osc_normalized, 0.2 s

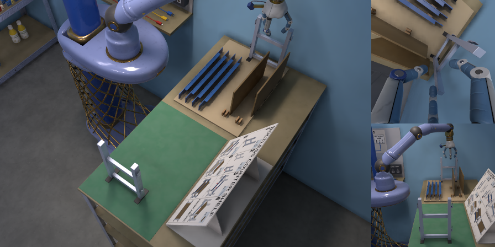R 567 322 261, 5 7 -100, 0 100 7, 58, tips 0 -21 146, 39 23 147, -39 23 146. Base. Camera 938 -775 1259, -32 45 -83, 81 59 1

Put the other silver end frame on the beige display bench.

[-0.055, 0.212, -0.037, 0.000, -0.041, 0.000, 0.19, 0.000, 0.000, 0.000, 0.000, 0.000, 0.000, 0.000, 0.000, 0.000, 0.000, 0.000, 0.000]
